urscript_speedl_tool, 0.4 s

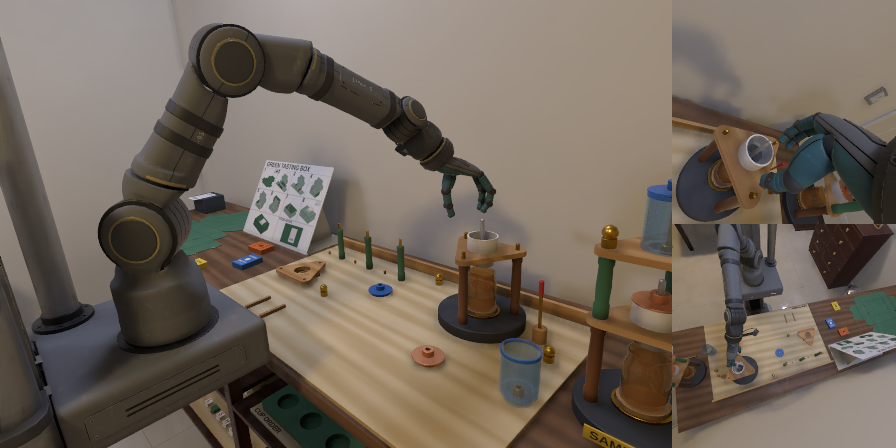R 233 228 770, 9 100 4, 99 -9 11, 47, tips 13 10 104, 18 69 105, 3 69 105. Base. Camera 492, -2 30 95, 100 8 0

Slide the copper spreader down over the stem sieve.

speedl(in_tool([-0.081, -0.158, 0.134, 0.06, -0.04, 0.39]), a=5)
rq_move(101)
set_thumb([0.000, 0.000, 0.000])
set_index([0.000, 0.000, 0.000])
set_middle([0.000, 0.000, 0.000])
set_base([0.000, 0.000, 0.000])
